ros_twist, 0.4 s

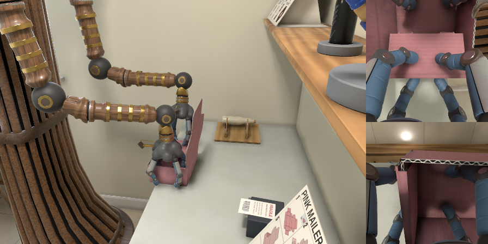R 535 -65 780, 0 2 -100, 70 71 2, 99, tips 0 -59 179, 59 -1 179, 1 60 179, -60 0 179. L 546 132 848, -1 -33 -94, -73 -64 23, 50, tips 0 34 179, 36 1 180, 0 -36 180, -35 0 179. Base. Camera 804 -1079 1490, -18 90 -40, 98 19 -2

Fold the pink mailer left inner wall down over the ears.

right_twist: {linear: {x: 0.000, y: -0.001, z: 0.000}, angular: {x: 0.00, y: 0.00, z: 0.00}}
right_gripper: {position: 0.095}
right_thumb: {thumb_x: 0.000, thumb_y: 0.000, thumb_z: 0.000}
right_index: {index_x: 0.000, index_y: 0.000, index_z: 0.000}
right_middle: {middle_x: 0.000, middle_y: 0.000, middle_z: 0.000}
right_ring: {ring_x: 0.000, ring_y: 0.000, ring_z: 0.000}
left_twist: {linear: {x: 0.001, y: -0.008, z: -0.110}, angular: {x: 0.68, y: -0.04, z: 0.00}}
left_gripper: {position: 0.049}
left_thumb: {thumb_x: 0.000, thumb_y: 0.000, thumb_z: 0.000}
left_index: {index_x: -0.007, index_y: -0.002, index_z: -0.004}
left_middle: {middle_x: 0.000, middle_y: 0.001, middle_z: -0.002}
left_ring: {ring_x: 0.002, ring_y: 0.002, ring_z: -0.003}
cmd_vel: {linear: {x: 0.000, y: 0.000}, angular: {z: 0.000}}
